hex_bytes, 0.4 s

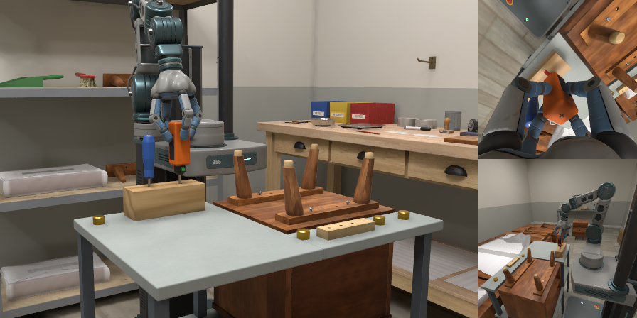R -150 128 1248, 13 98 -17, 54 -21 -81, 36, tips 0 -27 157, 28 0 157, 0 28 157, -27 0 157. Base. Camera 321, 0 15 99, 100 0 0

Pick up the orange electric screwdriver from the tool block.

8158A251C800800800DEB8008097FD7E98007F48007EA7EB8168007EE800800800
